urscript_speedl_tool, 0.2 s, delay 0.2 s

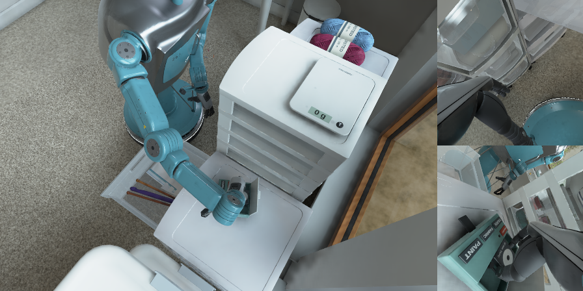R 106 971 301, 31 95 -3, 12 0 99, 30, tips 15 15 124, 15 75 125, 6 45 62. L -64 1149 794, -38 89 26, -74 -46 49, 96, tips 15 12 123, 21 -106 124, 4 -106 125. Camera 1627, 3 89 46, 100 -3 0

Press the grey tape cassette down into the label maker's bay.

speedl(in_tool([0.007, 0.000, 0.021, 0.00, 0.00, 0.00]), a=5) # right
rq_move(216) # right
set_thumb([0.000, 0.000, 0.000]) # right
set_index([0.000, 0.000, 0.000]) # right
set_middle([0.000, 0.000, 0.000]) # right
speedl(in_tool([0.000, 0.000, 0.000, 0.00, 0.00, 0.00]), a=5) # left
rq_move(0) # left
set_thumb([0.000, 0.000, 0.000]) # left
set_index([0.000, 0.000, 0.000]) # left
set_middle([0.000, 0.000, 0.000]) # left
